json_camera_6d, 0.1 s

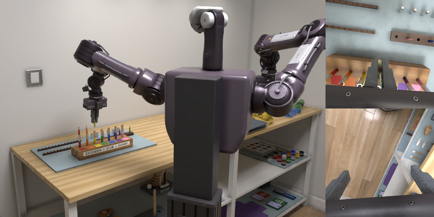R 485 -31 1539, 0 97 24, -92 -10 38, 110. L -348 61 1675, -11 93 36, 74 -16 65, 6. Base. Camera 621, 0 -97 -24
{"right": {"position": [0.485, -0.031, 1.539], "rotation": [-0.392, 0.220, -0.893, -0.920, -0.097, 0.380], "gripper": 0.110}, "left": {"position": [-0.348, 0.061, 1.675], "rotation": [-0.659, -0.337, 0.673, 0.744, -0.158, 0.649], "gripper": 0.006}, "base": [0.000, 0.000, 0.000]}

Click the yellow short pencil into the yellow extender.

{"right": {"position": [0.485, -0.031, 1.539], "rotation": [-0.392, 0.221, -0.893, -0.920, -0.097, 0.380], "gripper": 0.110}, "left": {"position": [-0.345, 0.054, 1.627], "rotation": [-0.721, -0.314, 0.618, 0.683, -0.172, 0.710], "gripper": 0.000}, "base": [0.000, 0.000, 0.000]}
